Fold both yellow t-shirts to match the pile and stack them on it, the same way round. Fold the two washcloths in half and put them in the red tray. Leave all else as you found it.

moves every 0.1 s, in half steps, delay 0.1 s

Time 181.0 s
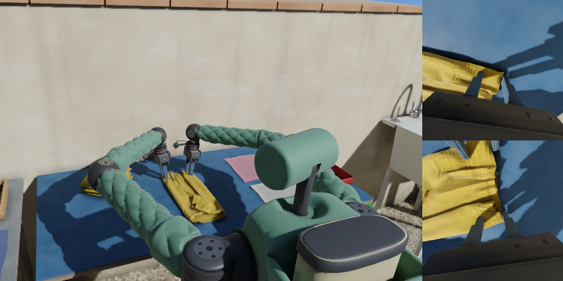C524 R484730657491599487461509592041e602661606 L454730647516599497461509592041e418660524

R501506498 L501506498
R501506498 L503506499
R501504498 L503504499
hold
R504500497
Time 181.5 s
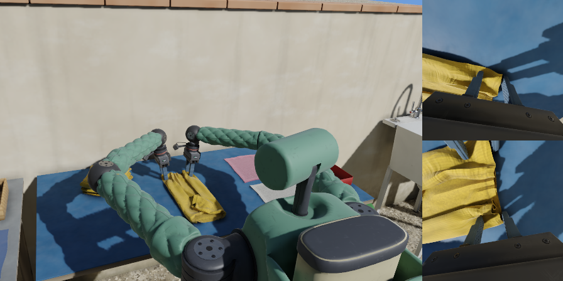C524 R484732658491599487461509592041e602662606 L454732647516599497461509592041e418661524

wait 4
L501498498
hold
hold
R505502491496500498490 L503500490498500499490
R508502484492500498490 L507502483495500497490
R508502481494500499490 L508502481495500497490
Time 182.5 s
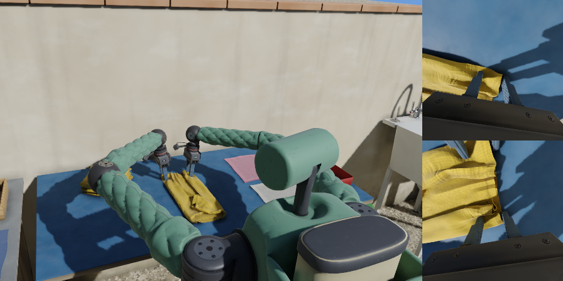C524 R484732657491599486461510592041e602662606 L454732646517599497461510592042e418662524

R508504486496500498490 L508504484
R506504489498500499490 L508504486
R503504495498500499490
R504502497500500500490
R504502497500500500490 L503504495496500500490
